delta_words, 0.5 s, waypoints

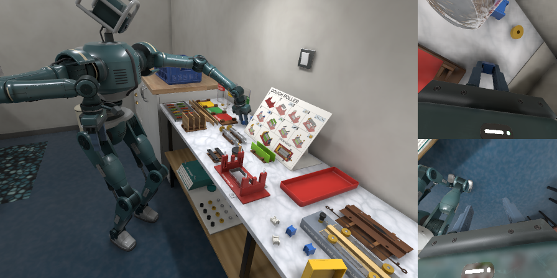R -379 418 713, 1 100 1, 12 1 -99, 66. L 254 578 1310, 32 95 5, 72 -21 -66, 24. Base. Camera 597, 2 48 88, 100 -4 0

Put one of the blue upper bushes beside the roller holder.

R right 0 L left 47 up 126 near 36 tipaway 1 tipleft 1 close 24 B500500500
